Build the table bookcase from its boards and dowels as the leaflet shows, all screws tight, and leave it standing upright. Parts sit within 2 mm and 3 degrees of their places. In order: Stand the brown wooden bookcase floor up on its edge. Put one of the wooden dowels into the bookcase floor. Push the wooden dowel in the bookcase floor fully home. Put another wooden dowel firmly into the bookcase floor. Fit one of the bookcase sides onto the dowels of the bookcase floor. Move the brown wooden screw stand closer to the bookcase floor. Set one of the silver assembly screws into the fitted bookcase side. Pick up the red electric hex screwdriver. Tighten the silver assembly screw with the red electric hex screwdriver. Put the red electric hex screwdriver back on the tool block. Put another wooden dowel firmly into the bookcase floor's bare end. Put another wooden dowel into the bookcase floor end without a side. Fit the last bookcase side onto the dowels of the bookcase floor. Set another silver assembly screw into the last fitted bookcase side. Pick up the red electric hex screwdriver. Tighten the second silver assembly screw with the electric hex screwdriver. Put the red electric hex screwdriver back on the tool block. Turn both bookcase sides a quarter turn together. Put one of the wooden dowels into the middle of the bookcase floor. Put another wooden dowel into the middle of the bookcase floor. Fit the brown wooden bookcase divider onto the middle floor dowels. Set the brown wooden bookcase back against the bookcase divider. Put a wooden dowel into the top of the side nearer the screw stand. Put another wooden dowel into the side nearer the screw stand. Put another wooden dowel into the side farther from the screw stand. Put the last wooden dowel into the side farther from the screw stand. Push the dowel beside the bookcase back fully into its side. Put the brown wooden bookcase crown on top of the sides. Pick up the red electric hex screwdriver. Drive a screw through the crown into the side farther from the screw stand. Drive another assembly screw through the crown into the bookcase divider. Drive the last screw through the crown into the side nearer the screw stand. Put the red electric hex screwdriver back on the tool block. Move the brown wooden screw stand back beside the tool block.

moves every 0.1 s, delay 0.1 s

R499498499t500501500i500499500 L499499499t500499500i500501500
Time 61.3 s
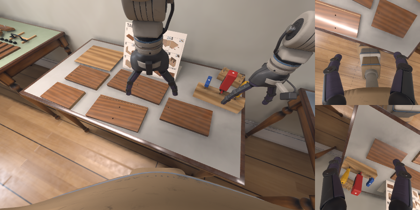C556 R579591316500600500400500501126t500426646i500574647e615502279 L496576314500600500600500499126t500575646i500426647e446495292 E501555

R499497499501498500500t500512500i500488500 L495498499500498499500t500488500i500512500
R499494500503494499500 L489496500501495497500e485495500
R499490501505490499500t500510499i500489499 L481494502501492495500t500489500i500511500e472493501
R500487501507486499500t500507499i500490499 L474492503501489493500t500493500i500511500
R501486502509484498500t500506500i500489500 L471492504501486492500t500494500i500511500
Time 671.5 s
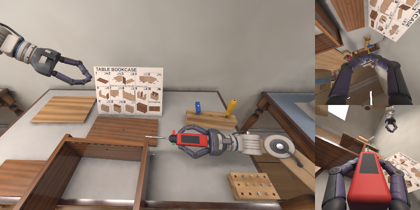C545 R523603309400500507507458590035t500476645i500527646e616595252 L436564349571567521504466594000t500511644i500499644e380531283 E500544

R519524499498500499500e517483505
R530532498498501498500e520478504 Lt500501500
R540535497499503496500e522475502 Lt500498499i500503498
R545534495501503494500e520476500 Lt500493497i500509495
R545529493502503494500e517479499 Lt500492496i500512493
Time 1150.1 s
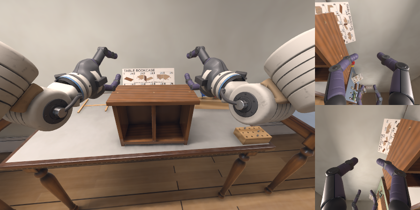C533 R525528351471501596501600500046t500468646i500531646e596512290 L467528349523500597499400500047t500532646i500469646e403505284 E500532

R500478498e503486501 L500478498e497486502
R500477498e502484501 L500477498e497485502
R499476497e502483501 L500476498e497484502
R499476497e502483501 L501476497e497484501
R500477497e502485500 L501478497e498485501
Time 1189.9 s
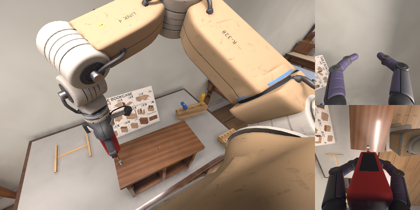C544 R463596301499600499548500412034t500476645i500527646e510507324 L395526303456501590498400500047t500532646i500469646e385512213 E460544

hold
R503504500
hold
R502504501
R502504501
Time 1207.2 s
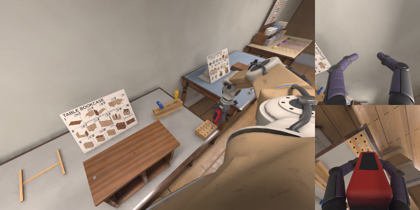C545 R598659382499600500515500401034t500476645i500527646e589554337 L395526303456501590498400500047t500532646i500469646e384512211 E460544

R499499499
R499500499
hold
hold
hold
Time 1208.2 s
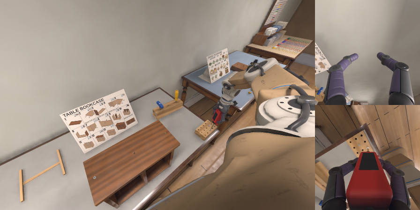C545 R598660382499600499515500401035t500476645i500527646e589554338 L395526303456501590498400500047t500532646i500469646e384512212 E460544

R500488498
R499484498
R499480497
R499477497
R500476497
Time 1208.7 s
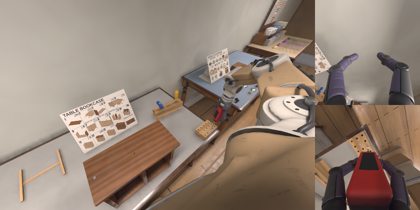C545 R598652382499600500515500401034t500476645i500527646e593549336 L395526303456501590498400500047t500532646i500469646e384512211 E460544

R500476497
R500479498
R499484498
R499491498
R499495498
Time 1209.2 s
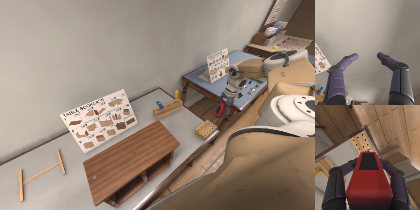C545 R598644382499600500515500401034t500476645i500527646e596545334 L395526303456501590498400500047t500532646i500469646e384512212 E460544

hold
hold
hold
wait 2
R497493499
R492489500
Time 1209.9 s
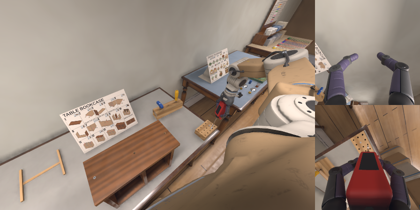C545 R597643382499600499515500401034t500476645i500527646e596545334 L395526303456501590498400500047t500532646i500469646e384512211 E460544

R482488502501500502500
R473490503500500504500
R464491506500500505500
R457490507500500505500
R452489507500500506500
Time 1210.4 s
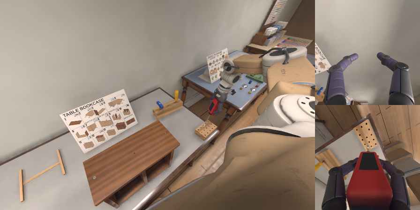C545 R582639386492600500515501401034t500476645i500527646e592544337 L395526303456501590498400500047t500532646i500469646e383512211 E460544

R449487507500500506500
R448485504500500506500
R447483502500500506500
R448482500499500506500
R449481499499500506500
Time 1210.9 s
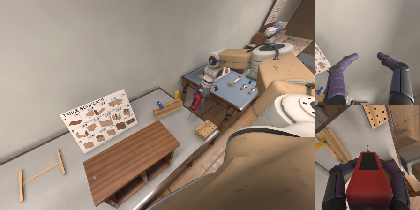C545 R554633389482598499515502401034t500476645i500527646e584542341 L395526303456501590498400500047t500532646i500469646e384512211 E460544

R449480496499499506500e481493509
R449479493499499505500e480491508
R450478491498499505500
R450476489498499505500
R453476486498499504500
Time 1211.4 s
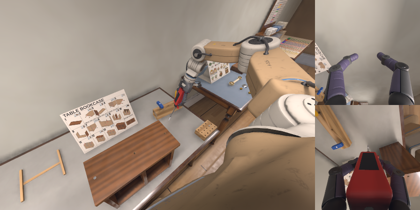C545 R527623386473596496516501401034t500476645i500527646e575539345 L395526303456501590498400500047t500532646i500469646e384512212 E460544

R453475484498499503500
R454474481498498503500
R455473479498498503500
R457473476497498502500
R459473474497498501500
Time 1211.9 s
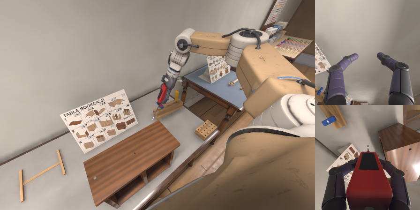C545 R502610376469595492519498402034t500476645i500527646e565535347 L395526303456501590498400500047t500532646i500469646e384512212 E460544

R459473470497498501500e474483501
R461473468e474481500
R465472465498499499500e474479498
R467472462498498498500e472477496
R470474459498498497500e471477494
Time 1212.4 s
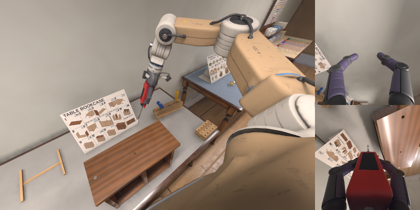C545 R482597360470594487521494403034t500476645i500527646e553525347 L395526303456501590498400500047t500532646i500469646e385511212 E460544

R473474456499499496500e471478493
R477476453499499495500e471475490
R481477450500499493500e469472486
R487479448502500492500e468472483
R492481447503501490500e468471479
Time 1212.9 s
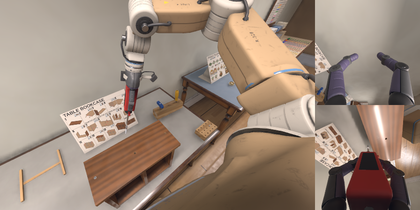C545 R471585335480597488522492403034t500476645i500527646e539511341 L396526303456501590498400500047t500532646i500469646e385511212 E460544

R499485451504502489500e470470475
R504489456505502490500e473475475
R508493464505503491500e478479477
R510496471506503491500e481482478
R509502481504502494500e484491484
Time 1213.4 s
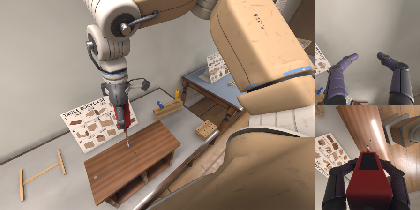C545 R473581315498600499516499401034t500476645i500527646e527498329 L395526303456501590498400500047t500532646i500469646e385512213 E460544

R507508488502501496500
R504509495501501498500
R502508498
hold
hold
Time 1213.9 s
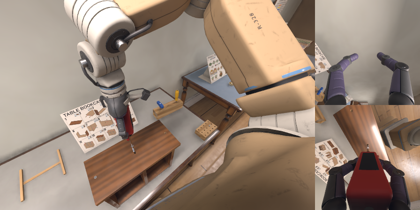C545 R475586312502600501514501401034t500476645i500527646e523498327 L395526303456501590498400500047t500532646i500469646e385512212 E460544

R502498499
hold
R501498499
hold
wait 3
R502498500
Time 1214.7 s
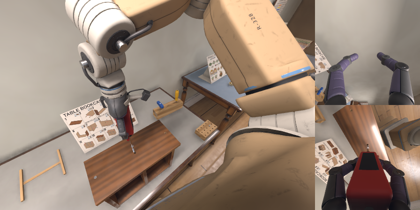C545 R475586312502600501514501401034t500476645i500527646e523498327 L395526303456501590498400500047t500532646i500469646e385512212 E460544

R503499501
hold
hold
hold
R503501500
R504505501500500501500
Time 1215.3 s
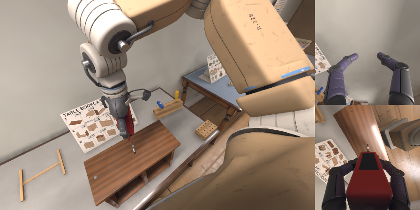C545 R475586312502600501514501401034t500476645i500527646e524499328 L395526303456501590498400500047t500532646i500469646e385511212 E460544

R503505500
R502503500
hold
hold
hold
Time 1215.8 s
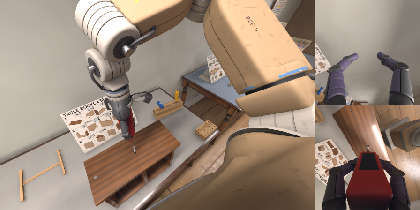C545 R476589313501600501514501401034t500476645i500527646e524500329 L395526303456501590498400500047t500532646i500469646e385511212 E460544

R501498499
R501499499
R501501499
R501502499500499500500
R501502499
R502502499
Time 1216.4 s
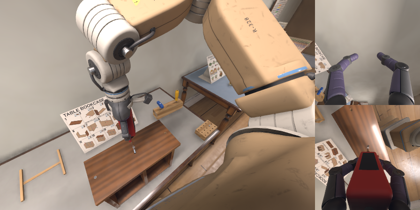C545 R476590313501600501515501401034t500476645i500527646e524501330 L396526303456501590498400500047t500532646i500469646e385511212 E460544

R502502499
R502502499
R501502499
R501501499
R501501499
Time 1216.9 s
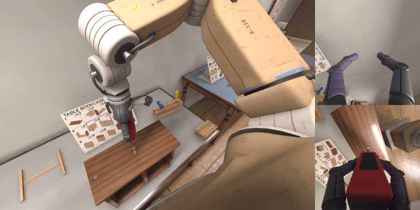C545 R476592313501600501515501401034t500476645i500527646e523502330 L396526303456501590498400500047t500532646i500469646e385511212 E460544

R501502499
R501502499
R501501499
R502500498
hold
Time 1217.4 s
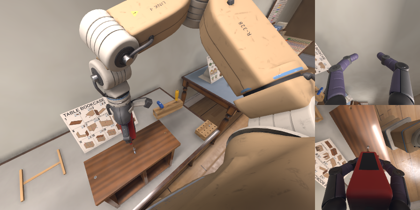C545 R476594313501600501515501401034t500476645i500527646e522504331 L396526303456501590498400500047t500532646i500469646e385511212 E460544

hold
R501498499
hold
R501500499
R501502499
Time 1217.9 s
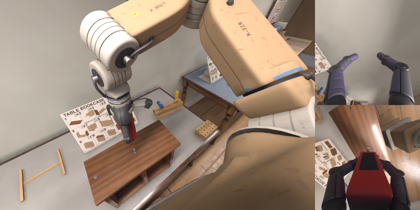C545 R476594313501600501515501401034t500476645i500527646e522504331 L396526303456501590498400500047t500532646i500469646e385512212 E460544

R501503499
R502504500
R502504500
R502505500
hold
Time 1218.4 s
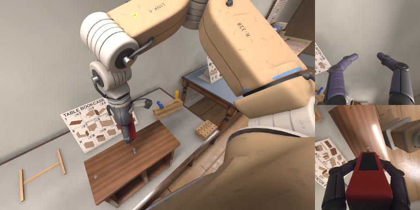C544 R475595313501600501516501401034t500476645i500527646e522504331 L395526303456501590498400500047t500532646i500469646e385512213 E460544

hold
hold
hold
hold
R502504499
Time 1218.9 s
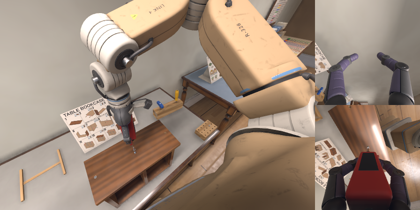C544 R475595313501600501516500401035t500476645i500527646e522504331 L395526303456501590498400500047t500532646i500469646e385512213 E460544

hold
R502504500
hold
hold
R502504499
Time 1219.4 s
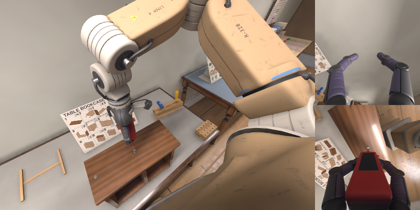C544 R475596313501600501517500401035t500476645i500527646e522505331 L395526303456501590498400500047t500532646i500469646e385512213 E460544

hold
R502504500
hold
hold
R502504499
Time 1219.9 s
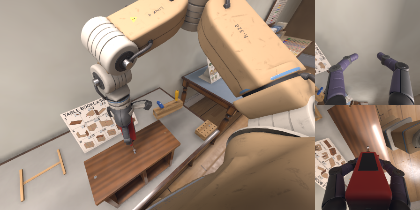C544 R475596313501600501517501401035t500476645i500527646e522505331 L395526303456501590498400500047t500532646i500469646e385512213 E460544

hold
hold
R503504500
hold
R502504500
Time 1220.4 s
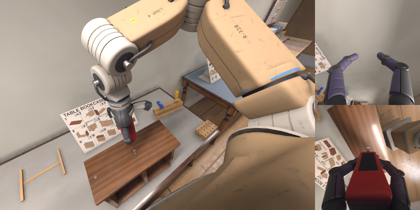C544 R475597313501600501517501401035t500476645i500527646e522505332 L395526303456501590498400500047t500532646i500469646e385512213 E460544

hold
hold
hold
hold
hold
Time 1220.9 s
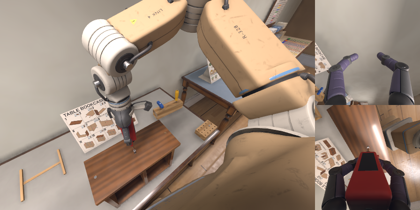C544 R475597313501600501517500401035t500476645i500527646e521506332 L395526303456501590498400500047t500532646i500469646e385512213 E460544

hold
R502503500
hold
R503504500
hold
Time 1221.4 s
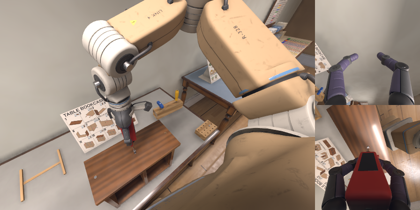C544 R475598313501600501517500402035t500476645i500527646e521506332 L395526303456501590498400500047t500532646i500469646e385512213 E460544

hold
R502504500
R502504500
hold
R503505500
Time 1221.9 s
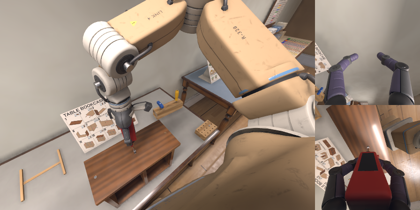C544 R475598313501600501518501402035t500476645i500527646e521506332 L395526303456501590498400500047t500532646i500469646e385512213 E460544

hold
hold
hold
R502504500
hold
